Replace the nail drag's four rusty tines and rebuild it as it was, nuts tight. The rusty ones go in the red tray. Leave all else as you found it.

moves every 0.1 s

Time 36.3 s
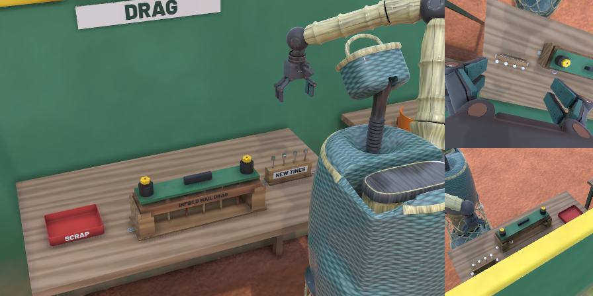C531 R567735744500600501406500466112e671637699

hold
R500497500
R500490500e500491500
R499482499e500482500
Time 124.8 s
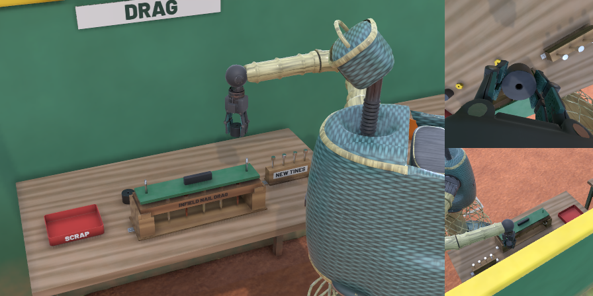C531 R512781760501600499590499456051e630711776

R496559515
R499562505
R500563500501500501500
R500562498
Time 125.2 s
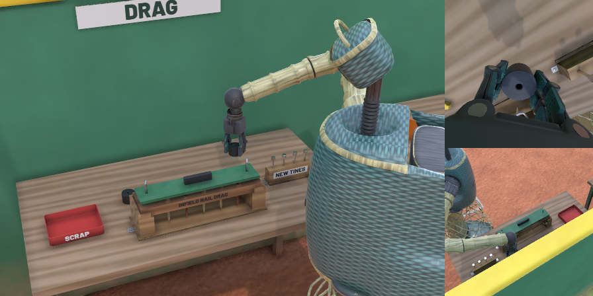C531 R511809764501600500590499456051e622708777

R500558498
R501545498
R501532498
R500520498e489505501
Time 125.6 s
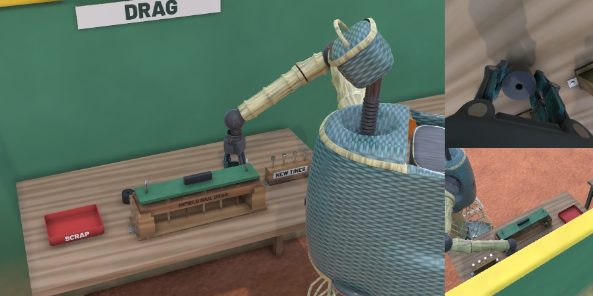C531 R511830764500600500590500456051e610706777

R500515498500500500524e493505501
R500508499e496501500
hold
hold
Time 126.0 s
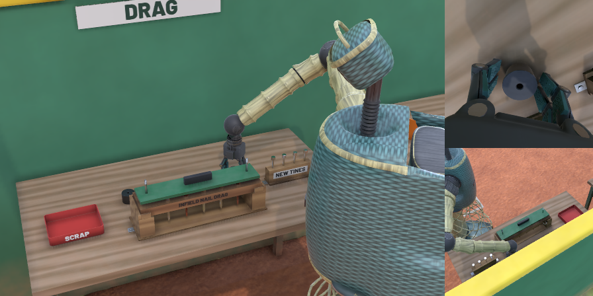C531 R511834764500600500590500456076e608707777

R501500500
hold
hold
hold
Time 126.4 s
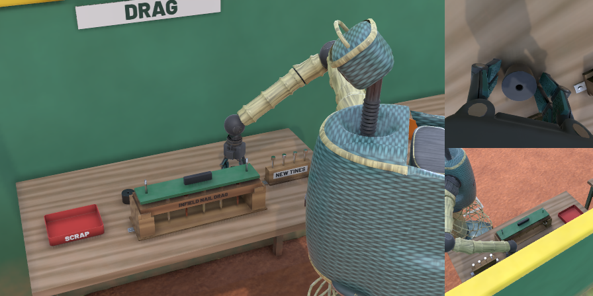C531 R511835764500600500590500456076e608707777

hold
R500492500500501500500
R500481499500503500500
R500465499500505500500
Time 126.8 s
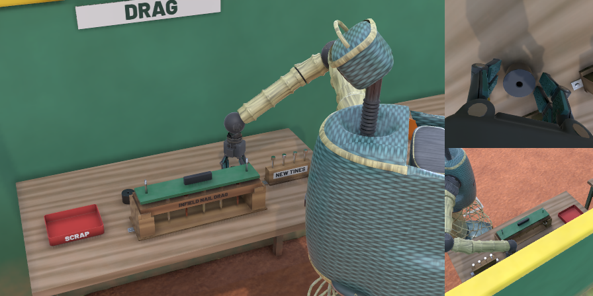C531 R511831764500600500589500454076e611707777

R501451499500507500500e528502499
R500442499501509500500e531504499
R500439499500509500500e529507499
R499437497500510499500e519501498
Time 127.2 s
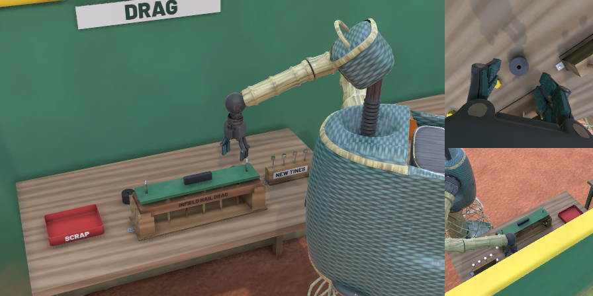C531 R511807764499600500582501443075e624709777

R497438493500511499500e511495498
R490443482500511499500e496482498
R484450470500512499468
R477465458500512499500
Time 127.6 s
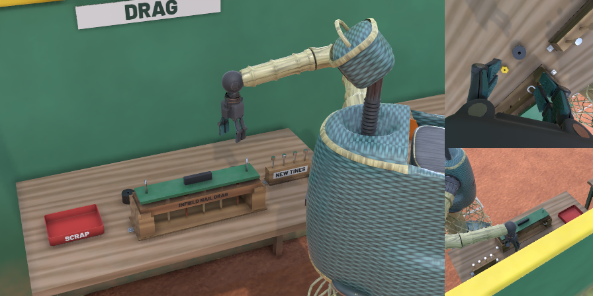C531 R507782757499600500571500430074e624702776

R472478449500512499500
R470490445500511499500e450456489
R469497443500510500500e448464487
R470500444499510501500e447468484
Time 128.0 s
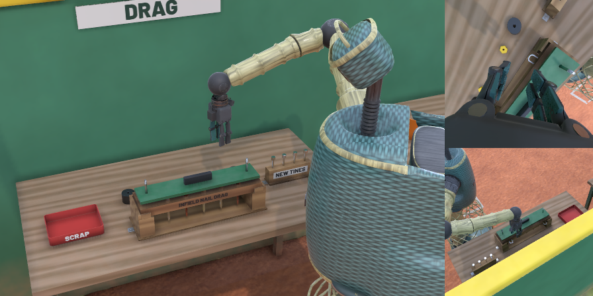C531 R494776734501600501558500419043e602682771

R470500445499509501500e445470481
R470501444499509500500e443474478
R470502444499509500500e444478476
R473509451500510501500e449485477
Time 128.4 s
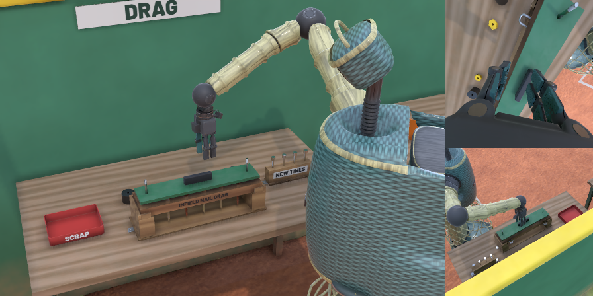C531 R481776710501600501546500411043e577669761

R479517460499510501500e455492480
R488519477499506501500e472500489
R495516493499503501500
R500510500
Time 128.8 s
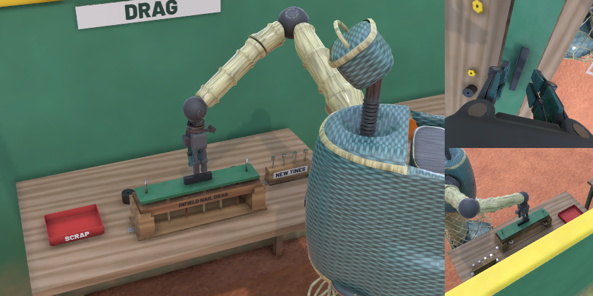C531 R475783699500600501537500407043e563668755

R501504500
R500502499500501500500
hold
hold
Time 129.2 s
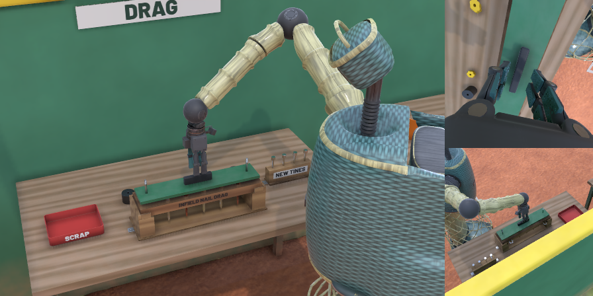C531 R475785699500600500536500407043e562668755

hold
R500500500
hold
R500504500
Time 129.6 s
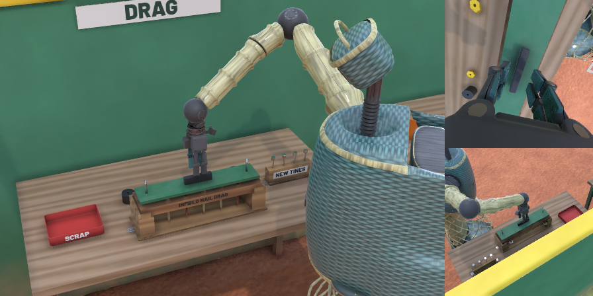C531 R475785699500600500536500407043e562668755

R500510500
R500517500500499500500
R499522500e490511501
R499521500
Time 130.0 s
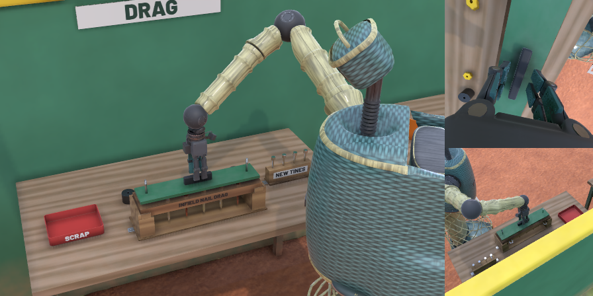C531 R474792699500600500537500407043e559671755

R500516500
R501509500
R501505499
hold
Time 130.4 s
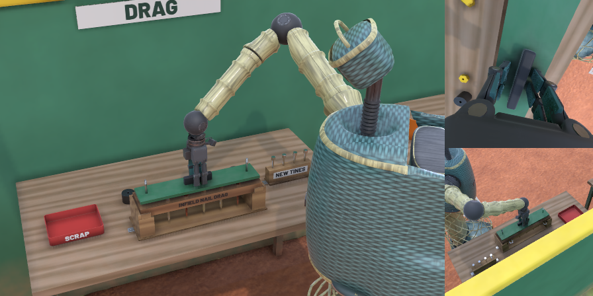C531 R475797699500600500536500407043e557673755

R500501500
R500500500500500500460
R500500500500500500460
R500500500500500500462
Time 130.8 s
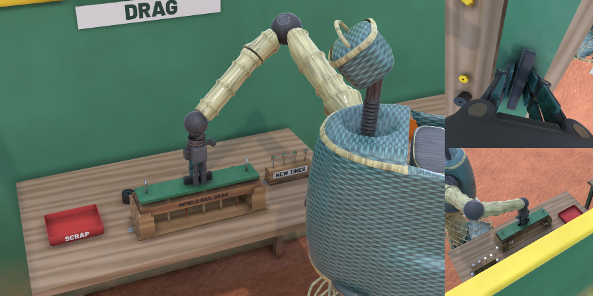C531 R475797699500600500536500407017e557673755

hold
hold
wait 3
R500495499
R500490499
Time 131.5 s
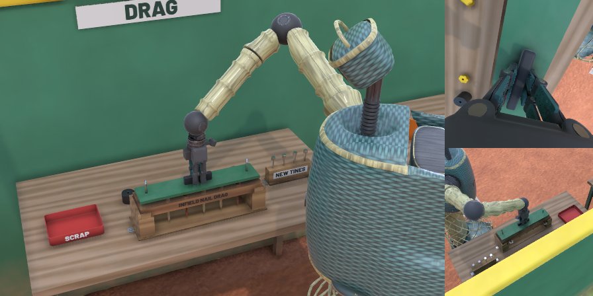C531 R475797699500600500536500407017e557673755

R500484499
R500480499e509495502
R499478499
R500478500
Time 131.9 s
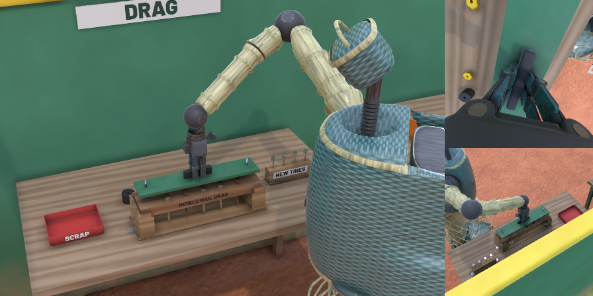C531 R474789699500600500536500407017e561670755

R500480499
R500479499
R500480499e508495501
R500480499
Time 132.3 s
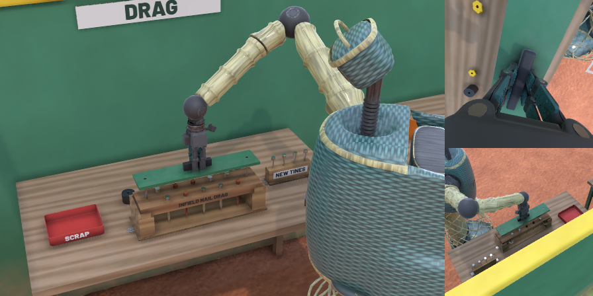C531 R475781699500600500536500407017e564667755

R500483500
R500487500
R500493499
hold
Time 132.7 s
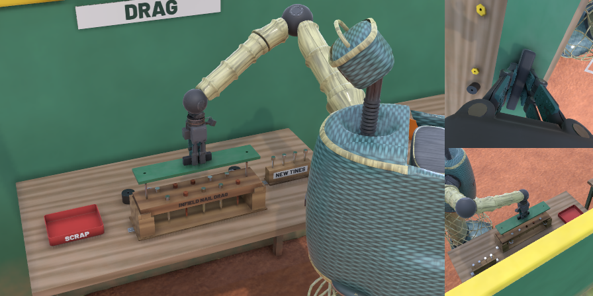C531 R475776699500600500536500407017e566665755

hold
R497498507
R493498517
R487498532e507511508
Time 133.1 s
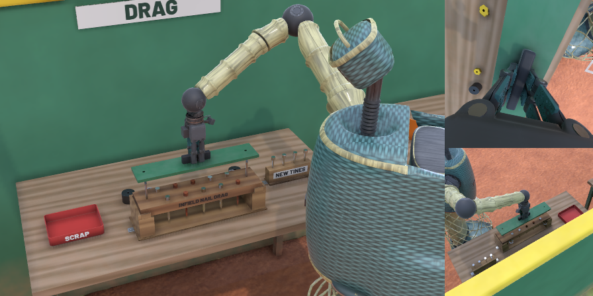C531 R473776703500600500537500407017e567666756

R482498546e508514510
R478498554e506514509
R477498557e503513508
R476497557e500512506
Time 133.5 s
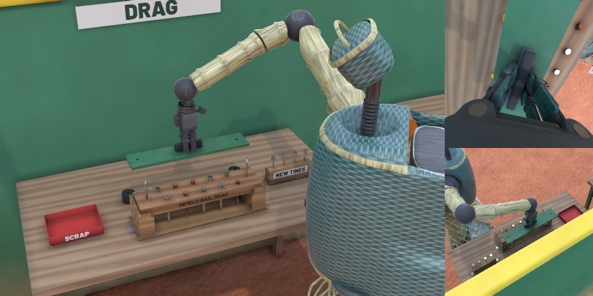C531 R464776726501600499537499407017e570672760

R476497558501500501500e498512505
R476500558e493513503
R477504557e489514502
R478516553
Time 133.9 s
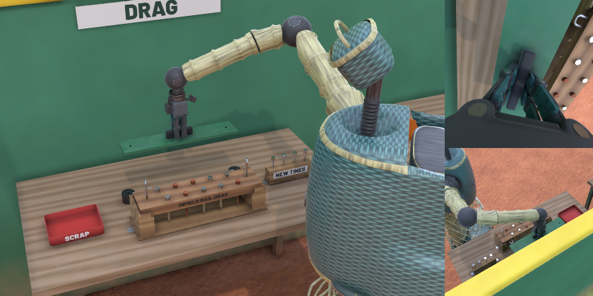C531 R454776752501600499537499407017e567679762

R480529547
R486544534
R491555520e481530502
R496561508
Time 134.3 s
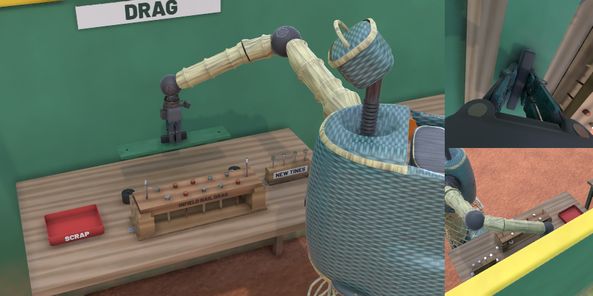C531 R448795769501600500537499407017e558690762

R499562501
R500559498e483528499
R501554497
R501542497
